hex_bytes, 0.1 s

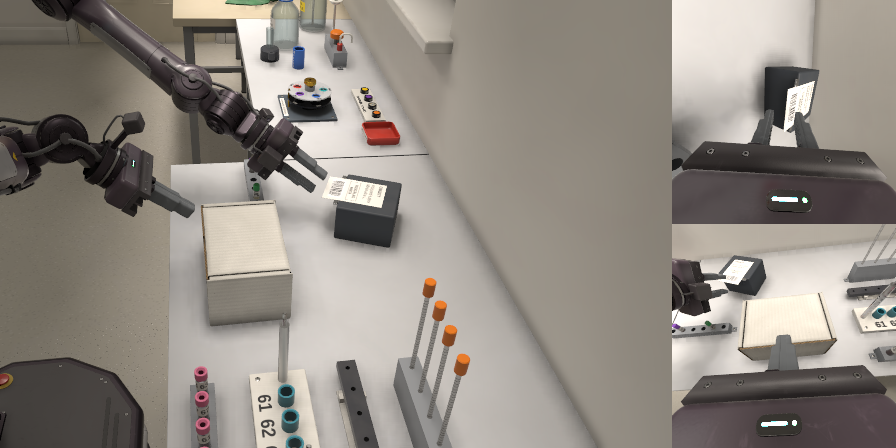R -192 613 824, 77 62 14, 18 0 -98, 0. L 10 690 1043, 82 54 -17, 53 -84 -11, 29. Base. Camera 776, 4 60 79, 100 -7 0

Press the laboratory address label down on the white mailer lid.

800800800800800800FFF7FA82B845800800800BB6800800800
